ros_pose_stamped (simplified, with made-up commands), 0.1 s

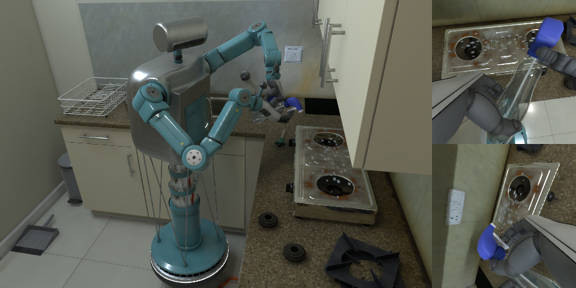R 523 37 1207, 35 94 0, 55 -20 -81, 40, tips 17 22 124, 20 78 125, 4 77 125. L 431 82 1149, -29 -66 -70, -64 -41 65, 52, tips 18 -12 124, 21 -80 125, 5 -80 126. Base. Camera 851 -1206 1762, -41 77 -50, 89 45 -4
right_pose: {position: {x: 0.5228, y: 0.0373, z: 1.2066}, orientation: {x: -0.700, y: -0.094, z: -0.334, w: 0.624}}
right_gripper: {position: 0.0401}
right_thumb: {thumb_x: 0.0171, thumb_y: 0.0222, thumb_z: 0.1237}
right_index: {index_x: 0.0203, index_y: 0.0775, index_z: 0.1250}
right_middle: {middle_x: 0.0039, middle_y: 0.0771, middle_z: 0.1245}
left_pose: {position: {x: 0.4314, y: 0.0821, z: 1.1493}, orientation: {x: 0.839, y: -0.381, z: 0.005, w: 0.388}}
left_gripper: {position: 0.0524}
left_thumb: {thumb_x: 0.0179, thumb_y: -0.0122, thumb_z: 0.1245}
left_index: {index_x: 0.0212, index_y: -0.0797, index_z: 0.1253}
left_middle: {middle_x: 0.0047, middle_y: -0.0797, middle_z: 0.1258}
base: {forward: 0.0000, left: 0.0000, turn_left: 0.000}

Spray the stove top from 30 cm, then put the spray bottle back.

right_pose: {position: {x: 0.5236, y: 0.0373, z: 1.2063}, orientation: {x: -0.701, y: -0.094, z: -0.336, w: 0.622}}
right_gripper: {position: 0.0238}
right_thumb: {thumb_x: 0.0178, thumb_y: 0.0510, thumb_z: 0.1148}
right_index: {index_x: 0.0204, index_y: 0.0524, index_z: 0.1192}
right_middle: {middle_x: 0.0040, middle_y: 0.0691, middle_z: 0.1227}
left_pose: {position: {x: 0.4302, y: 0.0830, z: 1.1502}, orientation: {x: 0.839, y: -0.381, z: 0.006, w: 0.388}}
left_gripper: {position: 0.0376}
left_thumb: {thumb_x: 0.0164, thumb_y: -0.0382, thumb_z: 0.1195}
left_index: {index_x: 0.0202, index_y: -0.0607, index_z: 0.1215}
left_middle: {middle_x: 0.0040, middle_y: -0.0702, middle_z: 0.1239}
base: {forward: 0.0000, left: -0.0001, turn_left: 0.000}
